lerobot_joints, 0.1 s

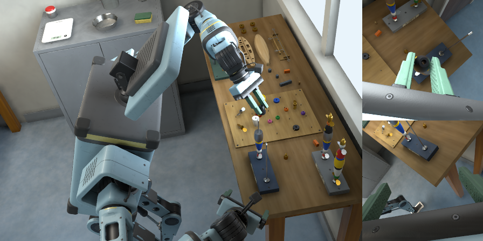R joints 67 87 -39 123 126 -54 -27, 419 -277 1072, 27 75 -60, 83 -50 -25, 110. L joints 136 41 -97 117 86 -58 38, 502 68 1125, 46 -42 -78, -69 -72 -2, 25. Torso joints 442. Base. Camera 392 -972 2126, -12 71 -70, 99 1 -15
{"right_j1.pos": 67.0, "right_j2.pos": 86.9, "right_j3.pos": -39.4, "right_j4.pos": 122.8, "right_j5.pos": 125.8, "right_j6.pos": -53.8, "right_j7.pos": -26.9, "right_grip.pos": 100, "left_j1.pos": 136.1, "left_j2.pos": 40.7, "left_j3.pos": -97.4, "left_j4.pos": 117.5, "left_j5.pos": 86.0, "left_j6.pos": -57.7, "left_j7.pos": 38.5, "left_grip.pos": 23, "t1.pos": 442.0, "forward.pos": 0.0, "left.pos": 0.0, "turn_left.pos": 0.0}

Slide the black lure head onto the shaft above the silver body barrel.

{"right_j1.pos": 63.6, "right_j2.pos": 86.6, "right_j3.pos": -35.9, "right_j4.pos": 122.9, "right_j5.pos": 125.4, "right_j6.pos": -54.1, "right_j7.pos": -26.5, "right_grip.pos": 100, "left_j1.pos": 137.7, "left_j2.pos": 37.4, "left_j3.pos": -97.7, "left_j4.pos": 119.3, "left_j5.pos": 82.8, "left_j6.pos": -59.8, "left_j7.pos": 48.3, "left_grip.pos": 20, "t1.pos": 441.8, "forward.pos": 0.0, "left.pos": 0.2, "turn_left.pos": 0.0}
